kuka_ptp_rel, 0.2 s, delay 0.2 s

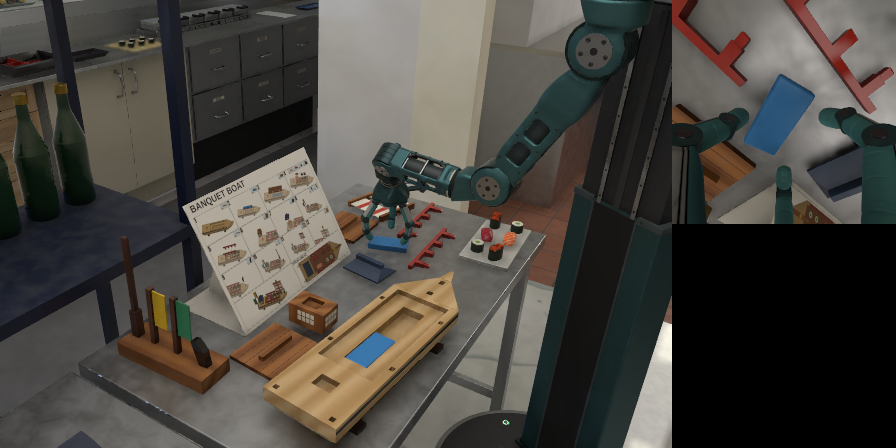R joints 62 21 74 -37 -80 -110, 231 -423 50, 0 0 -100, 65 76 0, 83, tips 0 -50 153, 43 25 153, -43 25 153. Torso joints 766. Base. Camera 1032 804 831, -41 -78 -46, -89 46 2

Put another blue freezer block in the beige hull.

PTP_REL {A1 0.02, A2 0.25, A3 -2.47, A4 -0.34, A5 1.77, A6 1.40}
GRIP(83.3)
